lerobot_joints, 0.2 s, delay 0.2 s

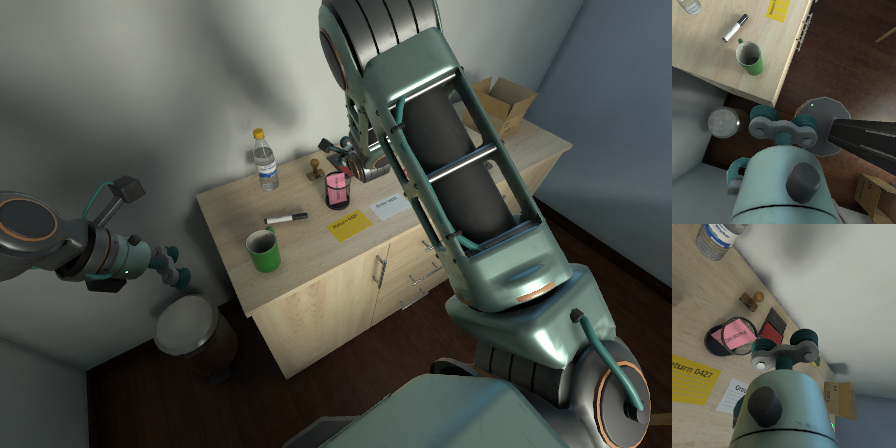R joints 129 -3 -23 109 -9 40 117, 663 -398 226, 86 -22 -46, 37 -35 86, 40. L joints 143 28 50 124 23 -20 110, 445 45 315, 12 -50 -86, -99 -12 -6, 40. Torso joints 716. Camera 117 -40 693, 56 -34 -76, -52 -86 0
{"right_j1.pos": 128.9, "right_j2.pos": -3.4, "right_j3.pos": -22.6, "right_j4.pos": 109.3, "right_j5.pos": -9.0, "right_j6.pos": 40.5, "right_j7.pos": 116.6, "right_grip.pos": 100, "left_j1.pos": 142.6, "left_j2.pos": 27.7, "left_j3.pos": 49.8, "left_j4.pos": 124.3, "left_j5.pos": 22.8, "left_j6.pos": -20.2, "left_j7.pos": 110.4, "left_grip.pos": 100, "t1.pos": 716.0}

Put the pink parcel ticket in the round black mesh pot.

{"right_j1.pos": 135.3, "right_j2.pos": -4.3, "right_j3.pos": -23.8, "right_j4.pos": 115.4, "right_j5.pos": -13.2, "right_j6.pos": 33.1, "right_j7.pos": 113.1, "right_grip.pos": 100, "left_j1.pos": 142.5, "left_j2.pos": 27.6, "left_j3.pos": 49.8, "left_j4.pos": 124.2, "left_j5.pos": 22.8, "left_j6.pos": -20.2, "left_j7.pos": 110.4, "left_grip.pos": 100, "t1.pos": 715.7}
